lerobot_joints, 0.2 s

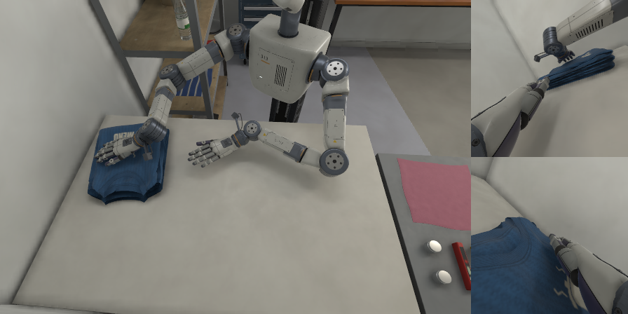R joints 71 31 -68 71 14 -84 80, 756 -317 828, 25 -24 -94, 67 -65 34, 26, tips 55 104 75, 27 139 102, 4 150 106, -18 140 103, -40 123 85. L joints 63 31 -87 118 -2 -57 87, 531 -60 805, 41 -40 -82, -78 30 -54, 29, tips 55 -104 75, 27 -142 99, 5 -153 102, -18 -144 97, -40 -122 85. Torso joints 544. Base. Camera 891 363 1641, -43 -33 -84, -58 81 -2
{"right_j1.pos": 70.6, "right_j2.pos": 30.8, "right_j3.pos": -67.7, "right_j4.pos": 70.6, "right_j5.pos": 14.2, "right_j6.pos": -84.4, "right_j7.pos": 79.9, "right_grip.pos": 27, "right_thumb_x.pos": 54.9, "right_thumb_y.pos": 103.6, "right_thumb_z.pos": 74.8, "right_index_x.pos": 26.8, "right_index_y.pos": 138.6, "right_index_z.pos": 101.8, "right_middle_x.pos": 3.8, "right_middle_y.pos": 149.7, "right_middle_z.pos": 105.6, "right_ring_x.pos": -18.3, "right_ring_y.pos": 140.1, "right_ring_z.pos": 102.8, "right_little_x.pos": -39.6, "right_little_y.pos": 123.0, "right_little_z.pos": 85.4, "left_j1.pos": 62.7, "left_j2.pos": 30.7, "left_j3.pos": -86.7, "left_j4.pos": 118.3, "left_j5.pos": -1.7, "left_j6.pos": -57.4, "left_j7.pos": 86.6, "left_grip.pos": 30, "left_thumb_x.pos": 55.0, "left_thumb_y.pos": -103.7, "left_thumb_z.pos": 74.6, "left_index_x.pos": 26.7, "left_index_y.pos": -142.0, "left_index_z.pos": 99.1, "left_middle_x.pos": 4.6, "left_middle_y.pos": -153.3, "left_middle_z.pos": 102.0, "left_ring_x.pos": -18.2, "left_ring_y.pos": -144.3, "left_ring_z.pos": 97.4, "left_little_x.pos": -40.4, "left_little_y.pos": -122.5, "left_little_z.pos": 84.9, "t1.pos": 543.5, "forward.pos": 0.0, "left.pos": 0.0, "turn_left.pos": 0.0}

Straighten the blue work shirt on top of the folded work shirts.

{"right_j1.pos": 71.0, "right_j2.pos": 31.9, "right_j3.pos": -66.8, "right_j4.pos": 72.2, "right_j5.pos": 14.9, "right_j6.pos": -87.0, "right_j7.pos": 79.8, "right_grip.pos": 31, "right_thumb_x.pos": 54.9, "right_thumb_y.pos": 103.5, "right_thumb_z.pos": 74.8, "right_index_x.pos": 26.8, "right_index_y.pos": 142.9, "right_index_z.pos": 97.5, "right_middle_x.pos": 4.7, "right_middle_y.pos": 153.0, "right_middle_z.pos": 102.7, "right_ring_x.pos": -17.5, "right_ring_y.pos": 143.6, "right_ring_z.pos": 98.4, "right_little_x.pos": -39.6, "right_little_y.pos": 123.0, "right_little_z.pos": 85.5, "left_j1.pos": 62.7, "left_j2.pos": 30.6, "left_j3.pos": -86.8, "left_j4.pos": 118.3, "left_j5.pos": -1.8, "left_j6.pos": -57.5, "left_j7.pos": 86.6, "left_grip.pos": 30, "left_thumb_x.pos": 54.6, "left_thumb_y.pos": -103.9, "left_thumb_z.pos": 74.7, "left_index_x.pos": 26.9, "left_index_y.pos": -144.4, "left_index_z.pos": 95.4, "left_middle_x.pos": 4.6, "left_middle_y.pos": -152.8, "left_middle_z.pos": 102.7, "left_ring_x.pos": -18.1, "left_ring_y.pos": -144.4, "left_ring_z.pos": 97.4, "left_little_x.pos": -40.3, "left_little_y.pos": -122.5, "left_little_z.pos": 84.8, "t1.pos": 543.6, "forward.pos": 0.0, "left.pos": 0.0, "turn_left.pos": 0.0}
